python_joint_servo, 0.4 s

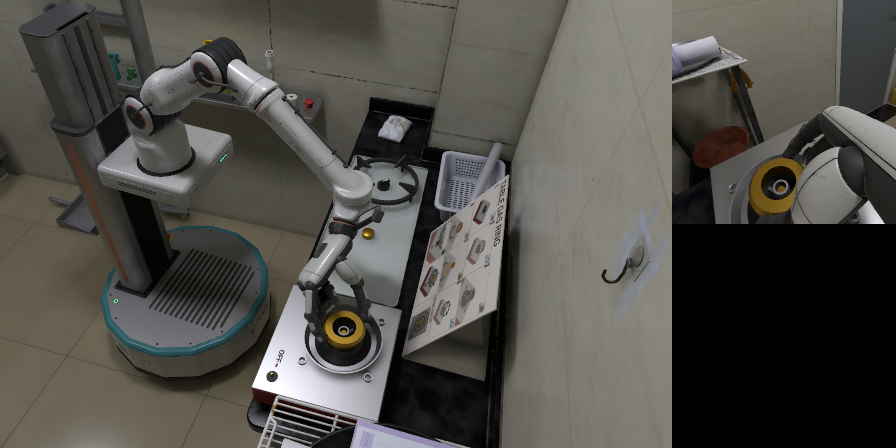R joints 14 46 76 -85 70 150, 751 -389 131, 53 -45 -72, -65 -76 0, 57, tips 21 13 177, 22 119 178, 9 64 89, -14 61 79, -31 60 72. Torso joints 479. Camera 913 -974 1060, -21 67 -71, 94 33 3
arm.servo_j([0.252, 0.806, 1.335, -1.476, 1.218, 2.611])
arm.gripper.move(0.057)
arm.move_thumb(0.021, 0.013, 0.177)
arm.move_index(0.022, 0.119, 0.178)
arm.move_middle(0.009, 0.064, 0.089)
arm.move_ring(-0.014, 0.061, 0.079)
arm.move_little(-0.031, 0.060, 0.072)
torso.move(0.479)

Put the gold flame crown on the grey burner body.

arm.servo_j([0.252, 0.826, 1.338, -1.484, 1.206, 2.640])
arm.gripper.move(0.042)
arm.move_thumb(0.023, 0.037, 0.175)
arm.move_index(0.023, 0.094, 0.176)
arm.move_ring(-0.015, 0.060, 0.080)
